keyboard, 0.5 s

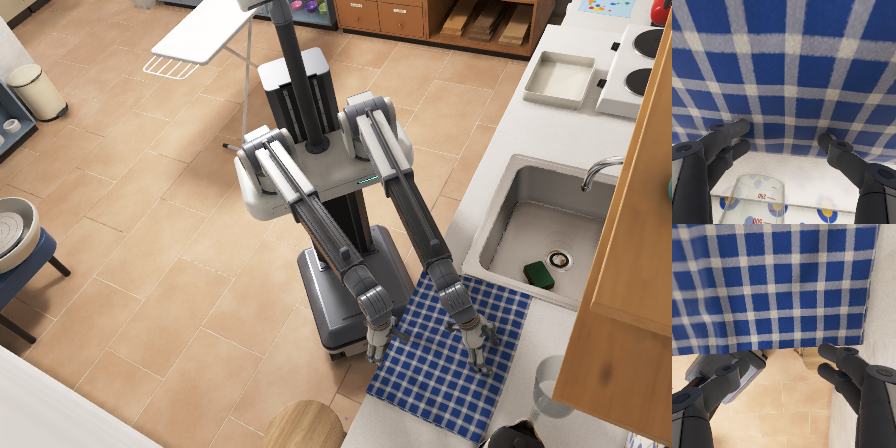R -103 1356 613, -1 100 -1, -48 -1 -88, 70, tips 0 -44 145, 12 43 147, -12 43 147. L 177 1407 587, 35 90 -26, 47 7 88, 70, tips 0 44 145, 12 -43 147, -12 -43 146. Camera 2336, -14 78 61, 98 17 0

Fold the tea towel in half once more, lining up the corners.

R> d2 w2 q4 L> d2 s1 index 0 0 -1
